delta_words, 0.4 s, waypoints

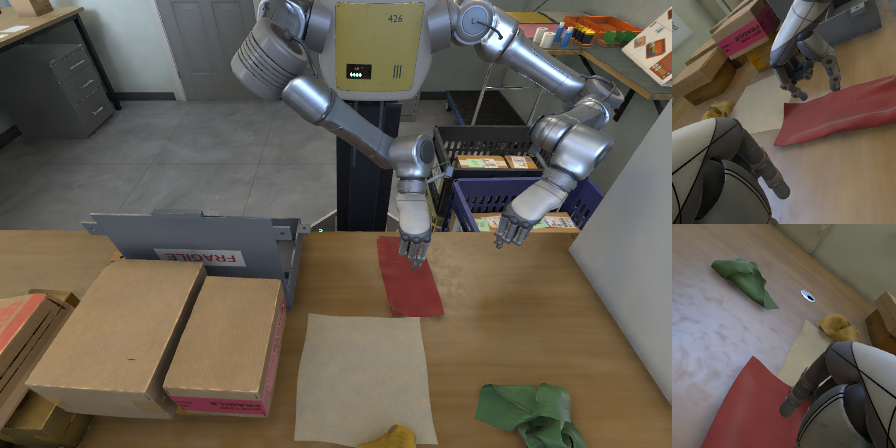R 175 609 534, -1 100 0, -3 -1 -100, 27, tips 14 21 134, 17 81 135, 7 47 81, -11 43 71. L 385 570 545, 0 100 0, 83 0 56, 18, tips 15 -27 134, 16 -75 136, 7 -47 80, -11 -44 72. Base. Camera 682, -1 69 72, 100 1 0

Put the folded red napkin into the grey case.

R left 5 down 57 near 3 ccw 1 close 1t500500500i500500500m500500500r500500500 L right 0 tipaway 0 open 1t500500500i500500500m500500499r500500500 B500500500
